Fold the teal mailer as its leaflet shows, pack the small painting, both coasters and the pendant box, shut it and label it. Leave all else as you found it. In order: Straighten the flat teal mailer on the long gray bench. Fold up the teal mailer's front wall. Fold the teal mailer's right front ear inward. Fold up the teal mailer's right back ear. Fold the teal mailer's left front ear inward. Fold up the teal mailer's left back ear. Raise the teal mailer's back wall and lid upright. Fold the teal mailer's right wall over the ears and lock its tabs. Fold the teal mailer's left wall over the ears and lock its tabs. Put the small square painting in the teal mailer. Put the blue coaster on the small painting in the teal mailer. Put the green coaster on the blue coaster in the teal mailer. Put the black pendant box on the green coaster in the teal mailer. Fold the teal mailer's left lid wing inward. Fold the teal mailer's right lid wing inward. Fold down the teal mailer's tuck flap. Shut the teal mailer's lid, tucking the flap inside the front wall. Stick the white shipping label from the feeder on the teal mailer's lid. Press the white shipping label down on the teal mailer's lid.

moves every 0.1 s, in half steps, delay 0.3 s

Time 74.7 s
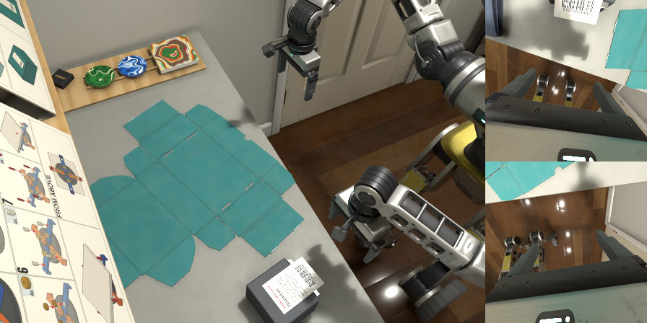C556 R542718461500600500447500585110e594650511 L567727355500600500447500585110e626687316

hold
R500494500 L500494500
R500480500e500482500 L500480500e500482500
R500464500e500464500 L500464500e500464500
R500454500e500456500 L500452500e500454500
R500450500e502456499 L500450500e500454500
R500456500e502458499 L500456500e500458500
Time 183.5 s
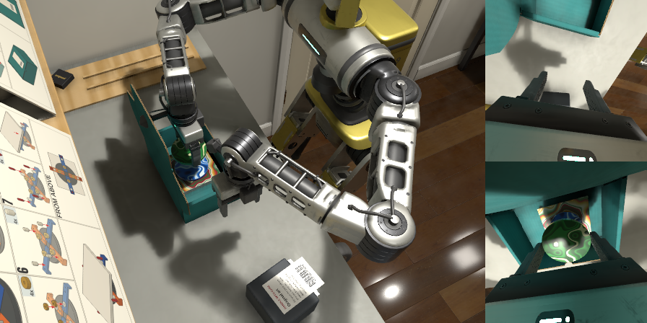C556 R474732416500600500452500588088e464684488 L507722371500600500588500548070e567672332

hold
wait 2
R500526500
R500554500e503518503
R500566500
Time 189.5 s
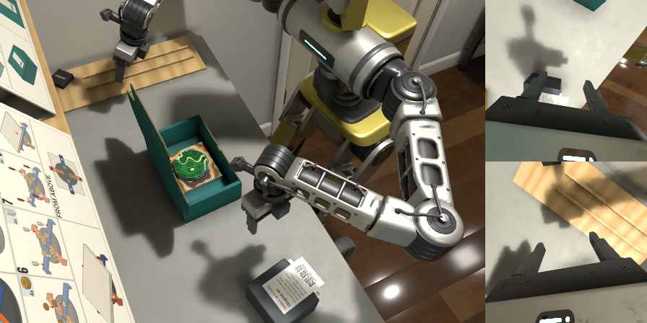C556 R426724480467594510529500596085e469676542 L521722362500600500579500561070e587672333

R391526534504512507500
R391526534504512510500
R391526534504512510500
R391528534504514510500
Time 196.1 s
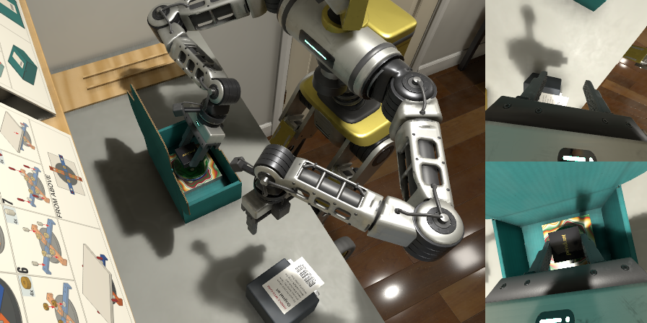C556 R472740416456587477453499588054e458693490 L521722362500600500579500561070e587672333

R500510500500500500515
hold
hold
hold
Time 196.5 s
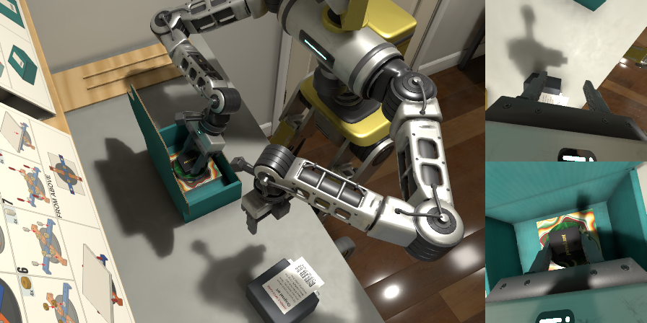C556 R473746416456586476452500588054e460697491 L521722362500600500579500561070e587672333

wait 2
R500504503
R500494503
R500484503
R500470500e493480498
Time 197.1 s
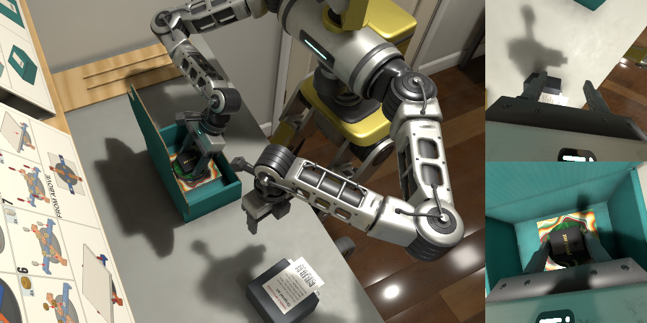C556 R473746416455586476453500588068e460697491 L521722362500600500579500561070e587672333

R500462500
R498462501
R497464503
R494466508
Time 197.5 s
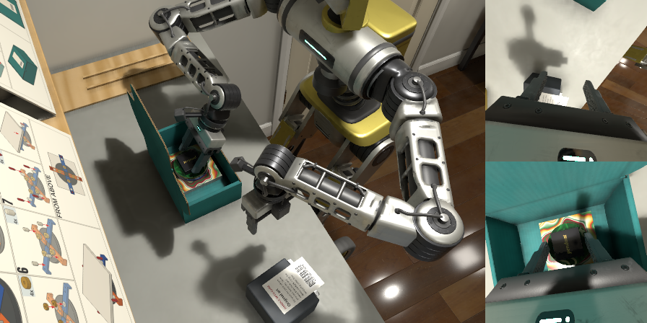C556 R473742416456587476452500588069e459695490 L521722362500600500579500561070e587672333

R489470518500498500500
R487476525504488499500
R487482527510472496508
R487488527517452496500
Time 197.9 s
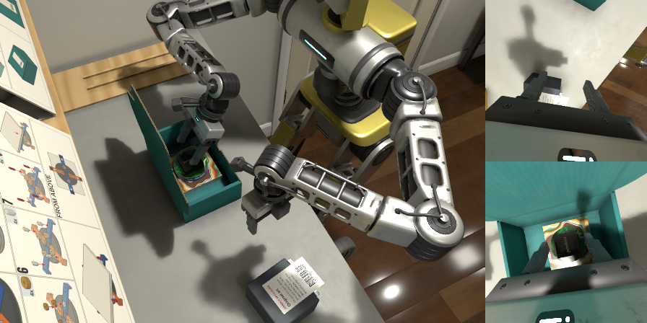C556 R472734418456587476452500588069e458691491 L521722362500600500579500561070e587672333

R487492530523434493500
R488494532527428492500e498464555
R486496533527426492500e501468544
R486496533527424492500e502472538
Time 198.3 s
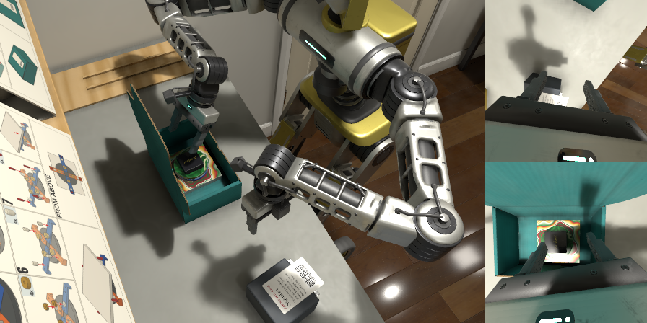C556 R469731424465590474430493571077e456686501 L521722362500600500579500561070e587672333

R488496535527424492500e502482527
R487496537527426492500e502484514
R486496539527426492500
R485494537526424493500
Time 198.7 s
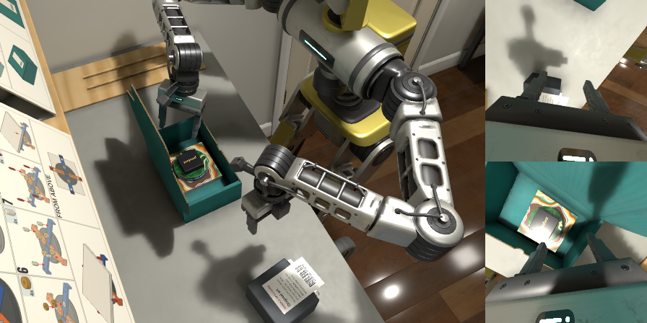C556 R466729431485597479403489521077e456679512 L521722362500600500579500561070e587672333

R485496534526430493500
R490498522516456497500
hold
hold
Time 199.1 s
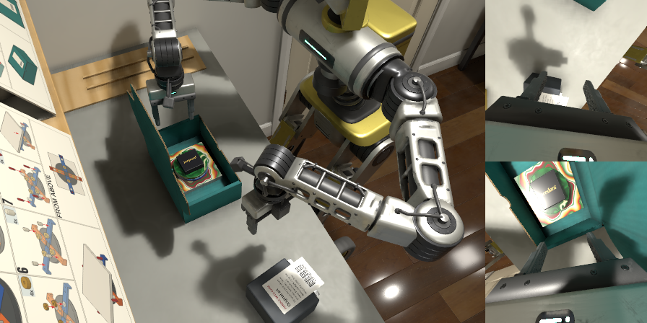C556 R463728439499600495407497464077e457676514 L521722362500600500579500561070e587672333

R500500500
R503504500500500500483 L492498499504500502500
R512522505503500500500 L446488502523506514500
R519540510 L398478501546510529500
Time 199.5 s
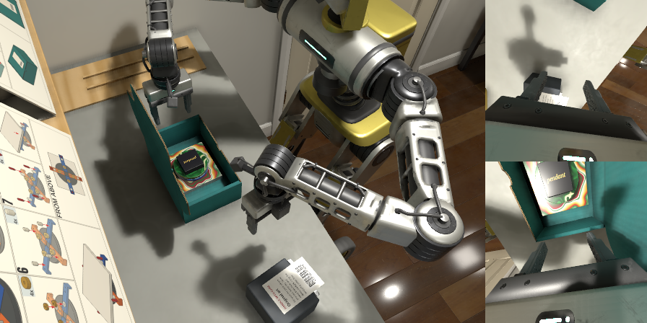C556 R462728441500600499412500452077e456676513 L521722362500600500579500561070e587672333

R514544507 L375472500563512538500
R505538503 L374470498569514543500
R500522500 L386474491565514541500
L396480481560512538500
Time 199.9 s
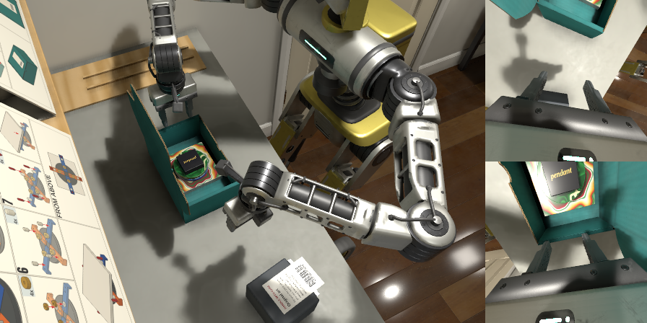C556 R465734442500600501412500452060e457677514 L507719362487596524582497557070e584674333

L409488478549510532500
L429492480535506522500
L443494480524504516500
L448496479519504513500
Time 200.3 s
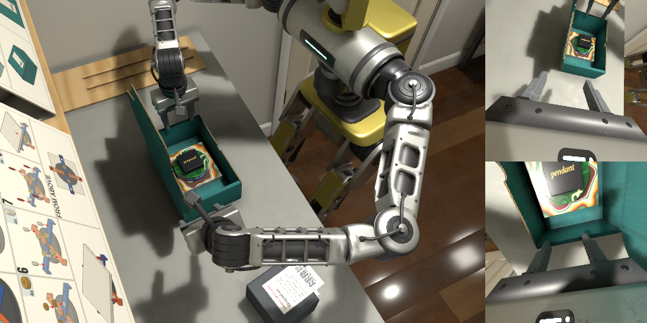C556 R465737442500600500412500452060e457679514 L483713360467567566588497547070e573683336

L450496488516502510500
L459498517510500505500
L473500539503500503500e494502505
L496502535
